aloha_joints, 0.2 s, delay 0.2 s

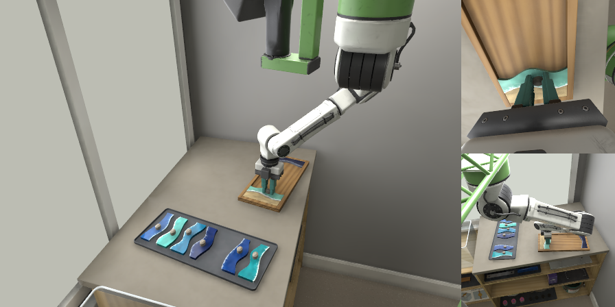R joints 81 69 -137 115 45 -62 -43, 644 -155 33, 1 0 -100, -99 -13 -1, 21. Torso joints 594. Base. Camera 145 760 802, 51 -70 -50, -82 -57 -4
[1.420, 1.199, -2.396, 2.003, 0.790, -1.076, -0.748, 0.22, 0.594, 0.000, 0.000, 0.000]

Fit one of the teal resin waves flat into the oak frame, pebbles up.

[1.411, 1.198, -2.393, 1.996, 0.803, -1.079, -0.750, 0.39, 0.594, 0.000, 0.000, 0.000]
